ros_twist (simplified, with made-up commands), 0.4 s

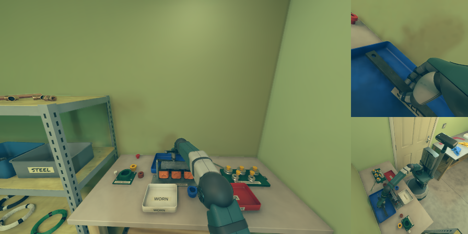R 774 222 889, 4 12 -99, 99 14 5, 19, tips 15 31 124, 21 65 126, 4 64 126. Camera 34 177 1423, 96 4 -26, 4 -100 0

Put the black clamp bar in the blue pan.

twist: {linear: {x: 0.000, y: 0.002, z: -0.020}, angular: {x: 0.00, y: 0.00, z: 0.00}}
gripper: {position: 0.004}
thumb: {thumb_x: 0.000, thumb_y: 0.000, thumb_z: 0.000}
index: {index_x: 0.000, index_y: 0.000, index_z: 0.000}
middle: {middle_x: 0.000, middle_y: 0.000, middle_z: 0.000}
